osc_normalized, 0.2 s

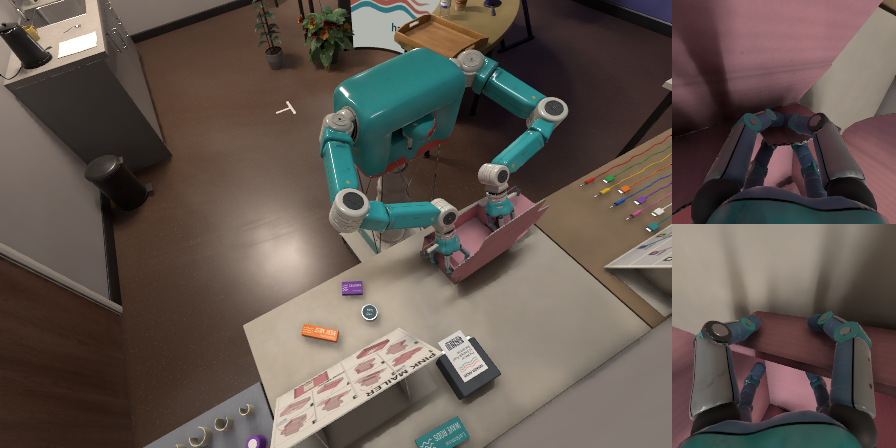R 510 -148 48, 36 3 -93, -67 70 -24, 75, tips 0 -42 123, 42 0 123, 0 47 123, -42 0 123. L 515 83 47, 52 0 -85, 60 71 37, 2, tips 0 8 122, 9 0 122, 0 -7 122, -8 0 122. Base. Camera 799 -632 1035, -53 21 -82, 51 85 -11

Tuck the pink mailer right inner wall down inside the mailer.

[0.022, -0.012, -0.027, -0.021, -0.252, -0.011, -0.06, 0.000, 0.025, 0.000, -0.018, 0.000, 0.000, 0.000, 0.000, 0.000, 0.018, 0.000, 0.000, 0.000, 0.000, 0.000, 0.000, 0.000, 0.000, 0.99, 0.000, 0.000, 0.000, 0.002, 0.006, 0.001, 0.000, -0.006, 0.006, -0.008, 0.006, 0.007, 0.000, 0.000, 0.000]
